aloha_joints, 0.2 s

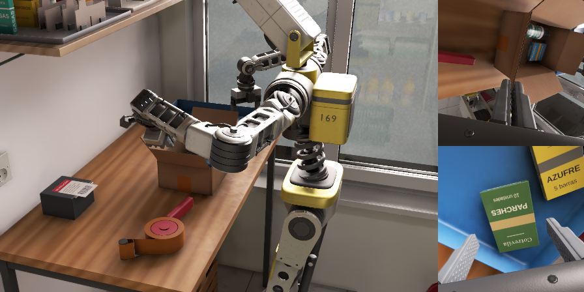R joints 111 91 -125 125 -98 78 -102, 307 -375 77, 0 0 -100, -69 -73 0, 91. L joints 131 85 -123 115 131 -76 26, 348 261 242, 0 -64 -77, 0 -77 64, 4. Torso joints 480. Base. Camera -228 1520 873, 29 -86 -42, -95 -32 0
[2.278, 1.489, -2.145, 2.011, 2.290, -1.330, 0.462, 0.04, 1.935, 1.585, -2.189, 2.177, -1.717, 1.367, -1.775, 0.83, 0.480, 0.000, 0.000, 0.000]

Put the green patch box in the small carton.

[2.278, 1.489, -2.145, 2.011, 2.290, -1.330, 0.461, 0.06, 1.845, 1.537, -2.241, 2.140, -1.780, 1.235, -1.748, 0.83, 0.480, 0.000, 0.000, 0.000]
